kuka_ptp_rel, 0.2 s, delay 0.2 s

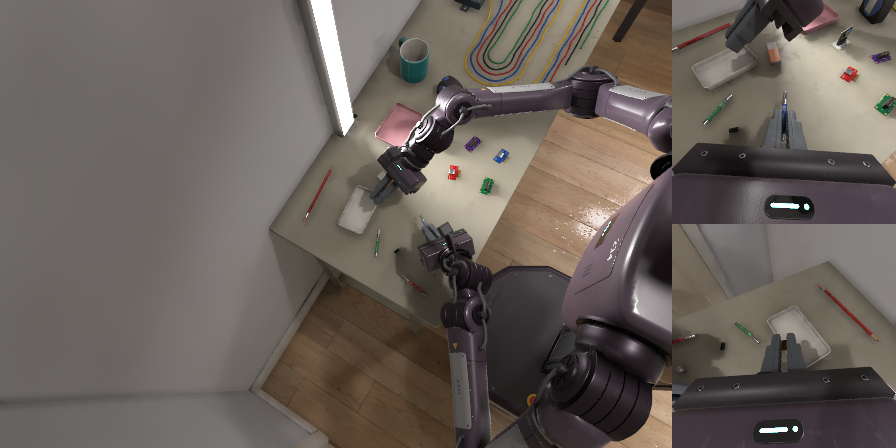R joints 42 30 -48 89 -53 -14 -134, 572 20 79, 32 70 -64, 92 -39 3, 7. L joints 9 46 -51 129 -11 -51 -135, 426 28 63, 63 -43 -65, -60 -80 -6, 6. Torso joints 727. Camera 308 355 1145, 28 -20 -94, -84 -53 -14

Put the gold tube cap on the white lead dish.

R: PTP_REL {A1 0.02, A2 -1.59, A3 -0.61, A4 -2.40, A5 1.97, A6 -0.88, A7 -0.12}
R: GRIP(0.0)
L: PTP_REL {A1 3.01, A2 -2.27, A3 -8.26, A4 -1.78, A5 16.44, A6 -3.28, A7 -5.77}
L: GRIP(0.0)
